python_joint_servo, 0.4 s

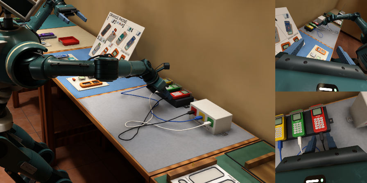R joints 104 53 -119 91 -116 44 55, 630 -322 57, 65 -2 -76, -1 -100 2, 34. L joints 42 55 1 108 -62 85 -24, 427 243 298, 28 -89 -37, -94 -33 8, 110. Torso joints 309. Base. Camera -308 -1578 782, 48 77 -41, 86 -51 3
right.servo_j([1.815, 0.921, -2.069, 1.591, -2.030, 0.763, 0.955])
right.gripper.move(0.034)
left.servo_j([0.734, 0.964, 0.021, 1.881, -1.090, 1.480, -0.413])
left.gripper.move(0.110)
torso.move(0.309)
base.move(0.000, 0.000, 0.000)

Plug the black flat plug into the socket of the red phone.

right.servo_j([1.839, 0.946, -2.065, 1.629, -2.026, 0.788, 0.953])
right.gripper.move(0.040)
left.servo_j([0.733, 0.965, 0.022, 1.883, -1.089, 1.480, -0.412])
